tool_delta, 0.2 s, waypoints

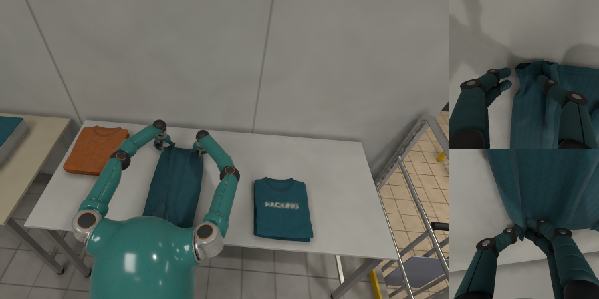R -96 1310 1146, -10 93 35, -99 -11 3, 1, tips 0 -10 146, 12 9 147, -12 6 147. L -306 1304 1170, -2 97 23, 100 4 -8, 42, tips 0 30 146, 12 -29 147, -12 -29 146. Base. Camera 1332, 3 74 67, 100 -4 0

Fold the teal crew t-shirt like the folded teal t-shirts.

R500498502500500500499t500531480i500475488m500475486 L499501504500500501501t500500500i500500500m500500500 B500500500
